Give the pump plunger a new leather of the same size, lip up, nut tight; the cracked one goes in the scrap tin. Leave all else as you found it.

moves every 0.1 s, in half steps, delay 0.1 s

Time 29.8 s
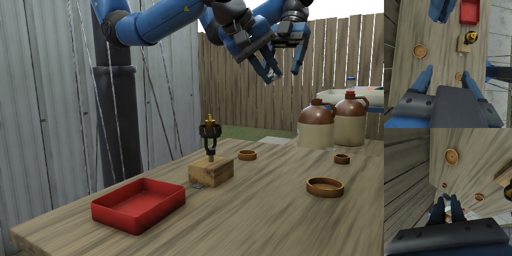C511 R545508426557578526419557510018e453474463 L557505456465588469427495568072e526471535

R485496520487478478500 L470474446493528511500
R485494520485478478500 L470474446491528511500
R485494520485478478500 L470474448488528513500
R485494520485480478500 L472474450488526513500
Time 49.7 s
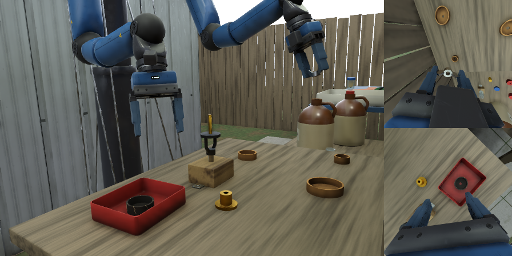C511 R484532416509596472406500467082e423484490 L586508467524593472460536585051e521475541

R567466577502472500500
R567472577502472500500
R569476579502472498500
R568482581502472498500
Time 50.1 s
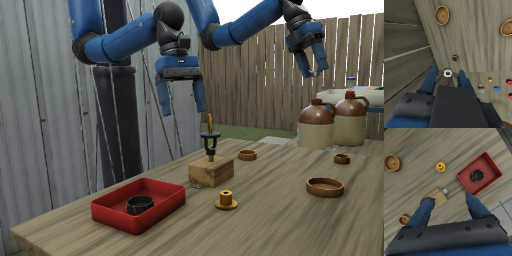C511 R496526431514596475413499450082e423484490 L586508467524593472460536585051e521475541

R568486581502472498500
R570492581500472498500
R570496581500470498500
R568502581500470498500
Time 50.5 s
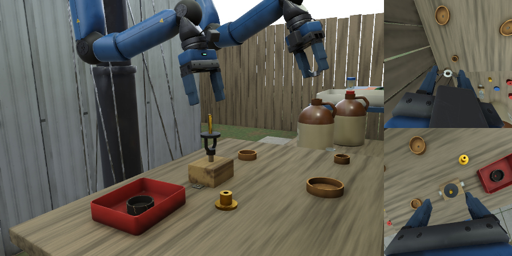C511 R511523448519596479426500433082e427484488 L586508467524593472460536585051e521475541

R570508581500472496500
R568516581500472496500
R567522579499472496500
R563536576498474498500
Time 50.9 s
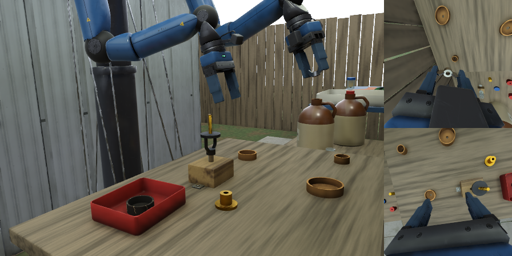C511 R528525468526595483444501417082e436483488 L586508467524593472460536585051e521475541

R558552570498476498500
R547568556499480496500
R537582543499484496500
R525594529500490498500
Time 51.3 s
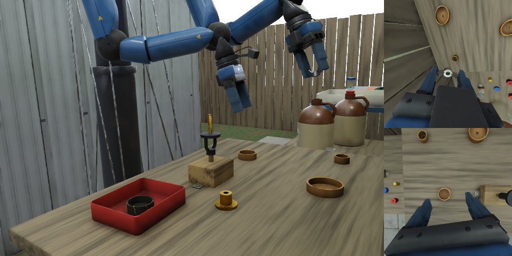C511 R538536481529595486457500410082e441482490 L586508467524593472460536585051e521475541

R514594516500494498500
R505580507
R502558502
R498530502
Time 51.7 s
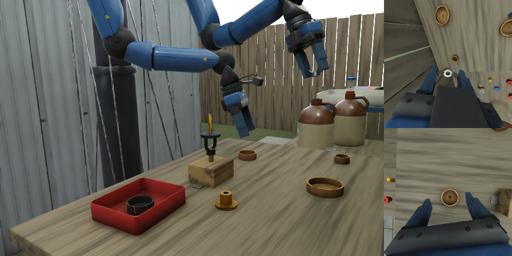C511 R542557485531594487462500407082e447480491 L586508467524593472460536585051e521475541

R498510500
hold
hold
R500518498
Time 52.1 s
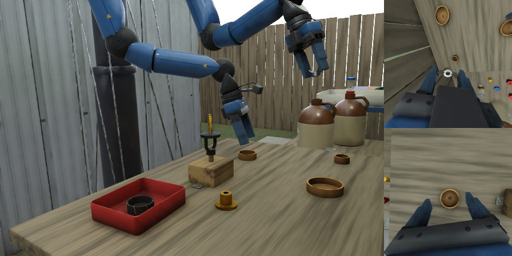C511 R542559485531594487462500407082e447480491 L586508467524593472460536585051e521475541

R500538498
R498546498
R499544496
R498534498
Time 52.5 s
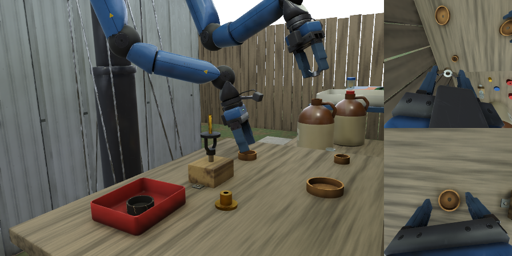C511 R542568485531594487462500407082e451479490 L586508467524593472460536585051e521475541

R500522500
R498512500
R500502500
hold
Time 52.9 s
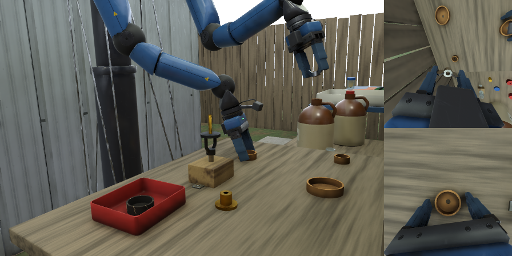C511 R542572484531594487462500407082e453478490 L586508467524593472460536585051e521475541

R500498500500500500467
hold
hold
hold
hold
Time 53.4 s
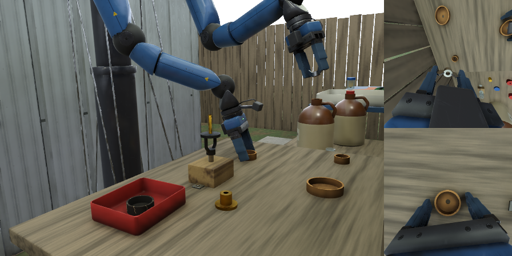C511 R542572484531594487462500408077e453478490 L586508467524593472460536585051e521475541

hold
hold
hold
R500496500
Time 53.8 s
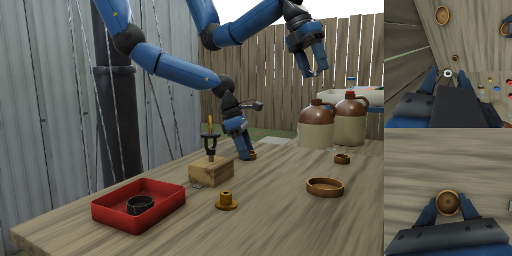C511 R542572484531594487462500407054e453478490 L586508467524593472460536585051e521475541

R500476500
R500456502
R498450502
R498454500
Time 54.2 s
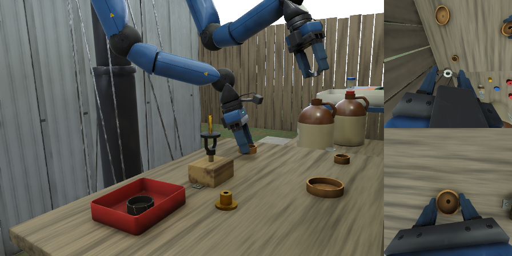C511 R542565484531594487462500407053e450479490 L587508467524593472460536585051e521475541

R500474500
R502492500
hold
hold
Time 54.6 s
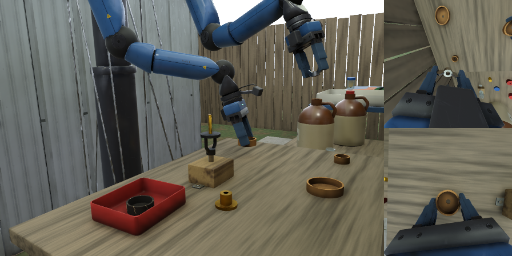C511 R542561484531594487462500407053e448480490 L586508467524593472460536585051e521475541

R490478485500504500500
R476456469500510500500
R465440457500514500500 L498498500
R460428449500516502500
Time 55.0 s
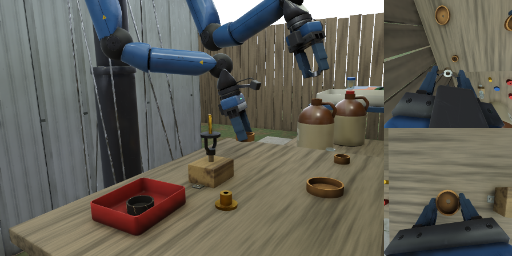C511 R539554480531594486458500409053e444481490 L587508467524593472460536585051e521475541

R459424444500518502500
R461424445500518502500
R461424445500518502500
R459424444500518502500
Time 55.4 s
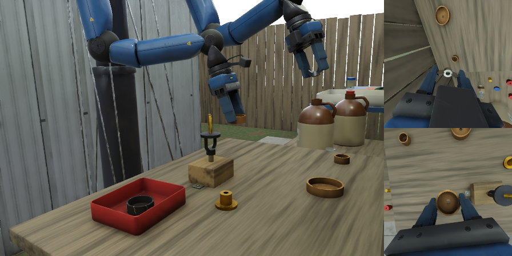C511 R529535466527594482444500417053e433483488 L586508467524593472460536585051e521475541

R457430440500518500500
R452440434498520500500
R445460427498522500500
R443480422498524500500
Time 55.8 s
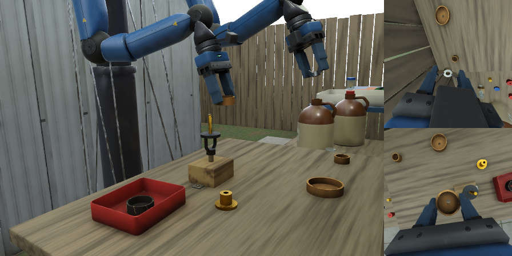C511 R520523454525594479434501425053e430483488 L586508467524593472460536585051e521475541

R452502434498520502500
R466516453498516502500
R483520476
R495518491
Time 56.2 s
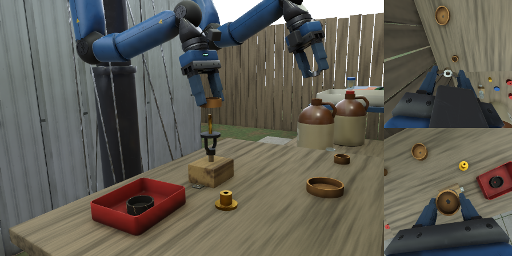C511 R510524441522594475424500435053e426484488 L586508467524593472460536585051e521475541

R500518500500500500500
R500516502
R500514500
R500514500
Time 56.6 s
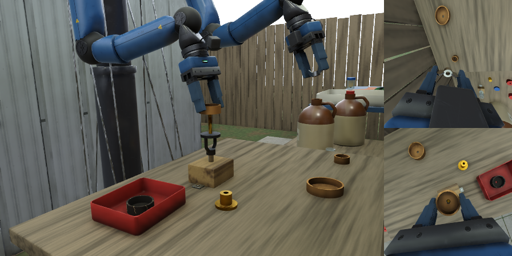C511 R510527441522594475424500435053e425484489 L586508467524593472460536585051e521475541

R500508500
hold
hold
R500518502
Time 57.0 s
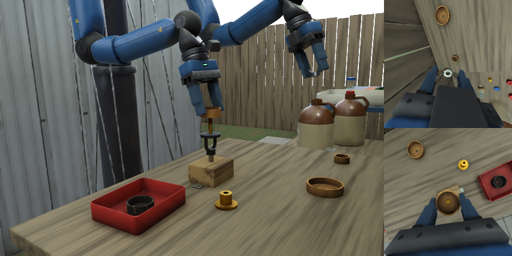C511 R510529441522594475424500435053e425484489 L586508467524593472460536585051e521475541

R500538502
R500544500
R500540500
R500530500
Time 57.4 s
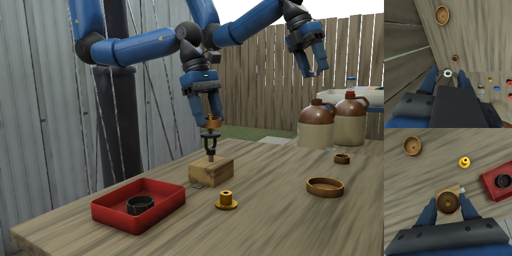C511 R510538441522594475424500435053e425484489 L586508467524593472460536585051e521475541

R500518500500500500517
R500508500
hold
hold
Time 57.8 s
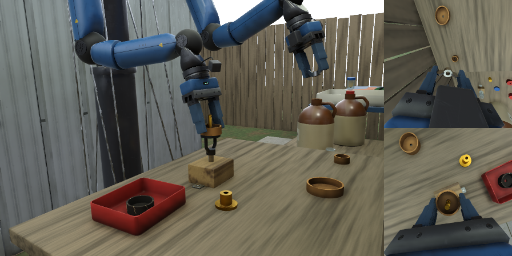C511 R510541441522594475424500435060e425484489 L586508467524593472460536585051e521475541

hold
hold
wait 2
R498468500
R499440496
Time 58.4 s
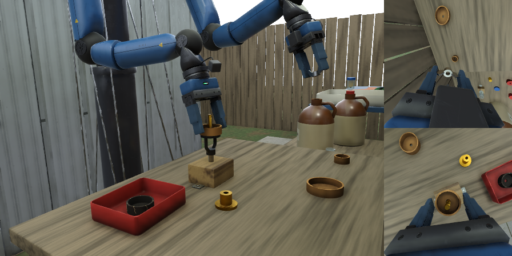C511 R510540441521594475424500435070e425484489 L586508467524593472460536585051e521475541

R503442472500506500500
R507464444500510500475
R509510427500514500500
R510552419500516500500
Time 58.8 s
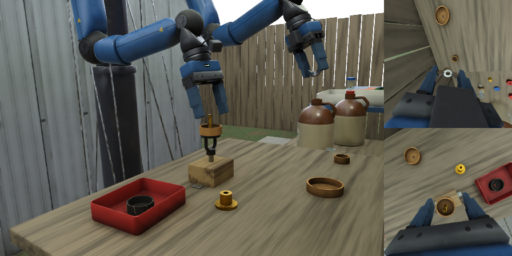C511 R511531430520594473420500440070e431483485 L586508467524593472460536585051e521475541

R510570419500514500500
R510572419500514500500
R510570419500516500500
R510568423498516500500
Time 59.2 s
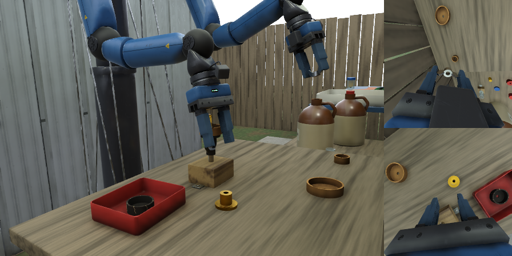C511 R514547412516595472414500450045e441481476 L586508467524593472460536585051e521475541

R508556436498512500500
R506542452498508500500
R501522476
R499506494
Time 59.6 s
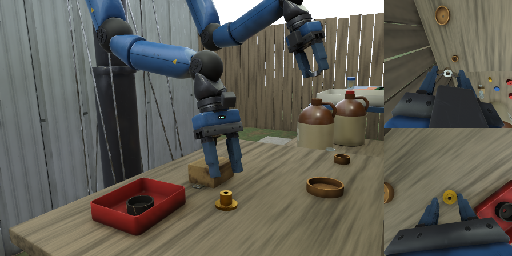C511 R515557401514594470411500455045e448478469 L587508467524593472460536585051e521475541

hold
hold
hold
hold
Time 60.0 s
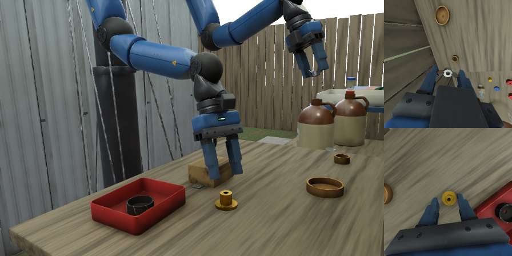C511 R515557401515594470411500455045e449477468 L586508467524593472460536585051e521475541

R500518500
R500534500500502498500
R500540502
R500536502500500500500
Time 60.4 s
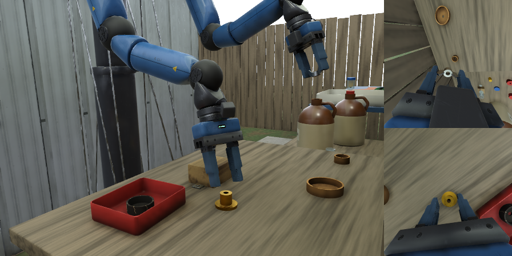C511 R515563401515594470410500456045e450476467 L586508467524593472460536585051e521475541

R500528500
R500520500
R500510500
hold
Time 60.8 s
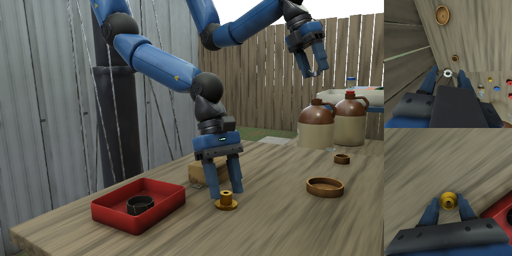C511 R515568401515594470410500456045e453475465 L586508467524593472460536585051e521475541

hold
R498498500500500500474
hold
R500500500
hold
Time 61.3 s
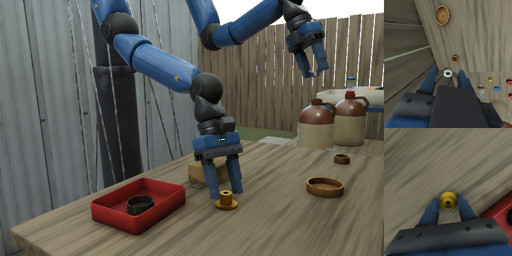C511 R515568401515594470410500456045e453475465 L586508467524593472460536585051e521475541

hold
hold
R500494500
R500476500500500500493
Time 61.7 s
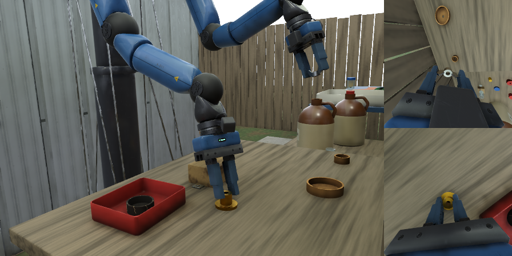C511 R515568401515594470410500456025e453475464 L586508467524593472460536585051e521475541

R500454500500500500504
R500446502
R500454502
R500472500
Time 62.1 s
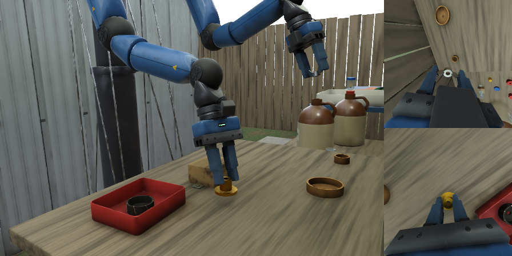C511 R515559401515594470410500456025e449477467 L586508467524593472460536585051e521475541

hold
hold
hold
hold
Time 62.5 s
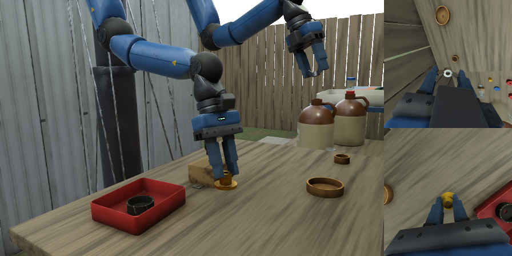C511 R515557401515594470410500456025e448477468 L587508467524593472460536585051e521475541

hold
R498474518500498500500
R496448534500494500500
R494430546500492500500
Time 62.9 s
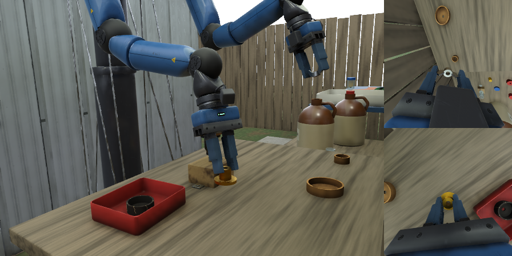C511 R515553403515594470411500455025e447478470 L587508466524593472460536585051e521475541

R493418554500490500500
R493412558500488500500
R493412558500490500500
R493414558502490500500
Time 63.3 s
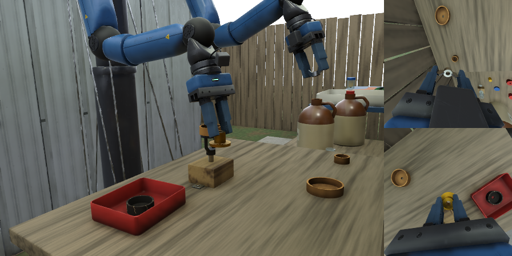C511 R514535415518594471415500448025e439481478 L586508467524593472460536585051e521475541

R493418560502488500500
R491434571500486500500
R490456583500484500500
R490486577500486500500
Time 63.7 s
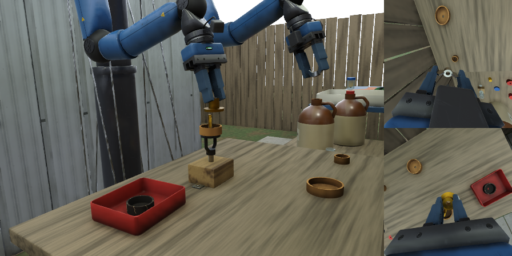C511 R512519430521594473420500440025e433483484 L587508467524593472460536585051e521475541

R493510560500490500500
R496518534500494500500
R499518510
R502518500
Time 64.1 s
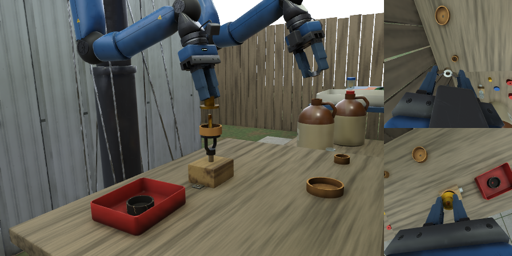C511 R510520441522594474424500435025e427484488 L586508467524593472460536585051e521475541

R500518500
R500514500
R500512500
R498506502
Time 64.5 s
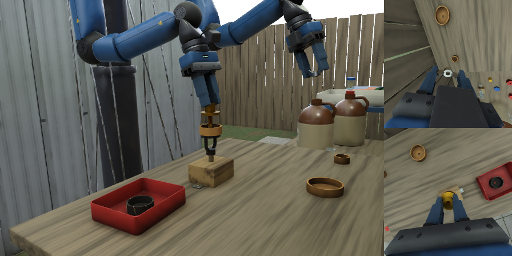C511 R511524440522594475424500435025e426484488 L586508467524593472460536585051e521475541

R498502502
hold
hold
R500516500
R500534500
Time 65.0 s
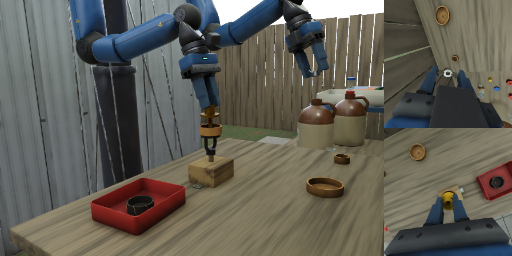C511 R510525441522594475424500435025e426484489 L586508467524593472460536585051e521475541

R498538500
R498534502
R500526502
R500516500500500500517
